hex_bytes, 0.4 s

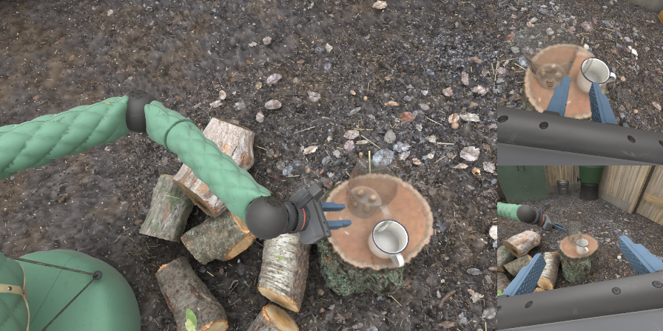R 137 588 -214, 19 28 94, 96 -26 -12, 110. L 124 850 256, 81 57 17, 23 -4 -97, 30. Camera 1285, -10 90 42, 99 11 0

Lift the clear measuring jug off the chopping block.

80A8078098038017FF0007B8926B0491A8307D8BA3
